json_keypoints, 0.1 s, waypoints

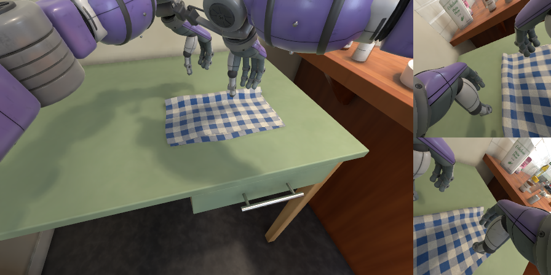R 640 -34 898, -4 2 -100, 85 -53 -5, 46, tips 15 16 124, 21 77 126, 4 78 126, -12 78 122. L 739 86 898, -3 3 -100, -75 66 5, 47, tips 15 -16 125, 21 -77 126, 4 -77 125, -13 -78 122. Base. Head 6 46. Camera 207 7 1149, 69 7 -72, 10 -100 0
{"right": {"points": [645.3, -36.8, 1017.5, 612.0, -16.5, 899.3, 668.0, -51.6, 896.0], "thumb": [14.9, 16.3, 124.2], "index": [21.1, 77.1, 125.6], "middle": [4.3, 77.8, 125.6], "ring": [-12.4, 78.1, 121.7]}, "left": {"points": [743.2, 81.7, 1017.9, 714.5, 108.0, 899.5, 764.2, 63.8, 896.4], "thumb": [15.0, -15.6, 125.1], "index": [20.9, -77.1, 125.8], "middle": [4.4, -77.3, 125.5], "ring": [-12.5, -78.3, 121.7]}, "base": [0.0, 0.0, 0.000], "head": [0.100, 0.800]}

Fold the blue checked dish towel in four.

{"right": {"points": [645.3, -35.6, 1017.5, 612.3, -15.9, 898.9, 669.4, -50.6, 896.2], "thumb": [15.2, 15.5, 124.3], "index": [21.2, 76.3, 125.6], "middle": [4.2, 78.4, 125.6], "ring": [-12.4, 77.9, 121.7]}, "left": {"points": [743.6, 83.3, 1017.8, 714.8, 109.5, 899.5, 764.7, 65.0, 896.4], "thumb": [15.1, -15.7, 125.1], "index": [20.9, -76.6, 125.5], "middle": [4.4, -77.3, 124.6], "ring": [-12.6, -79.0, 121.6]}, "base": [3.1, 23.6, -0.058], "head": [0.097, 0.800]}
